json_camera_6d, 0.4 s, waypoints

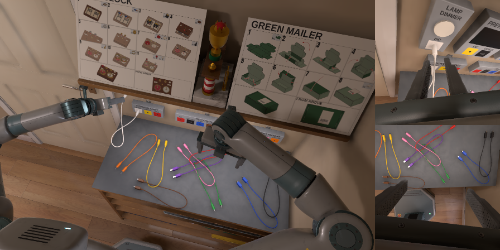R 110 112 918, 1 42 91, 92 36 -17, 128. L -320 -115 1221, 44 -21 87, 88 -6 -46, 30. Base. Camera 1285, 4 -52 -85
{"right": {"position": [0.110, 0.112, 0.918], "rotation": [0.397, -0.836, 0.380, 0.918, 0.358, -0.172], "gripper": 0.128}, "left": {"position": [-0.320, -0.115, 1.221], "rotation": [-0.155, -0.975, -0.160, 0.884, -0.064, -0.464], "gripper": 0.030}, "base": [0.000, 0.000, 0.000]}

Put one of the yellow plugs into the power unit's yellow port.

{"right": {"position": [0.112, 0.111, 0.919], "rotation": [0.397, -0.835, 0.381, 0.918, 0.358, -0.171], "gripper": 0.128}, "left": {"position": [-0.221, -0.011, 1.264], "rotation": [-0.007, -0.990, -0.141, 0.962, 0.032, -0.272], "gripper": 0.030}, "base": [0.000, 0.000, 0.000]}
